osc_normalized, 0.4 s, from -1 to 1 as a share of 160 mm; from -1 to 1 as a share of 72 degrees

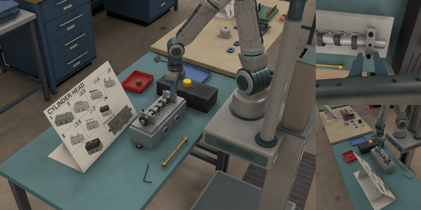R 386 106 159, 0 0 -100, 17 -99 0, 22. Camera -290 1296 1144, 43 -66 -61, -84 -54 0

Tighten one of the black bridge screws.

[-0.002, 0.002, -0.002, 0.000, 0.004, -0.606, 1.00]
